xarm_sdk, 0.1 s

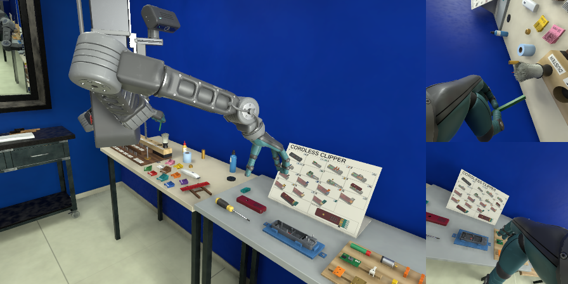R 392 -509 1217, 0 0 -100, 100 0 0, 96, tips 15 -12 123, 21 106 124, 4 106 125, -13 107 122. L 331 704 1102, 50 59 -64, -76 65 0, 0, tips 18 -35 106, 19 -54 108, 6 -44 65, -10 -42 59. Base. Camera -50 -1126 1534, 38 88 -30, 92 -39 3
right.set_servo_cartesian([391.8, -509.0, 1217.3, 180.0, -0.1, 90.0])
right.set_gripper_position(850)
right.move_thumb(14.9, -12.0, 123.1)
right.move_index(21.1, 105.7, 124.2)
right.move_middle(3.9, 106.3, 125.3)
right.move_ring(-12.5, 106.7, 121.6)
left.set_servo_cartesian([330.9, 703.9, 1101.8, 179.7, 50.4, -130.4])
left.set_gripper_position(0)
left.move_thumb(17.5, -35.3, 106.2)
left.move_index(18.8, -54.0, 108.1)
left.move_middle(6.3, -43.8, 65.3)
left.move_ring(-10.0, -42.0, 58.7)
base.move(0.0, 0.0, 0.0)

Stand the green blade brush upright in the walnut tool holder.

right.set_servo_cartesian([391.9, -509.0, 1217.3, 180.0, 0.0, 90.0])
left.set_servo_cartesian([311.4, 739.4, 1063.0, 179.7, 52.9, -125.2])
left.move_thumb(17.4, -37.5, 105.4)
left.move_index(19.0, -51.0, 106.2)
left.move_middle(6.3, -43.6, 66.4)
left.move_ring(-10.0, -42.0, 58.9)
base.move(0.1, -0.1, 0.0)
